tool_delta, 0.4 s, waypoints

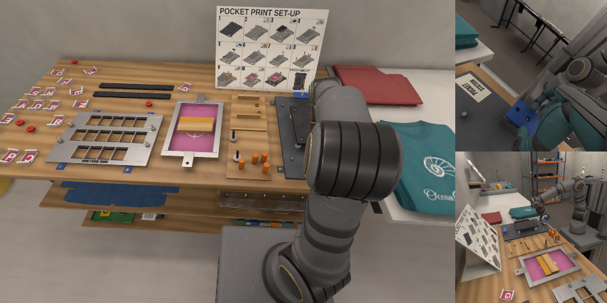R 279 493 305, 16 99 3, -3 4 -100, 19, tips 16 17 91, 16 60 92, 5 38 52. Base. Head 3 54. Camera 543, 0 81 58, 100 0 0

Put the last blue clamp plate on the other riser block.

R498500512500500500486t500514494i501486494m500500501 B500500500
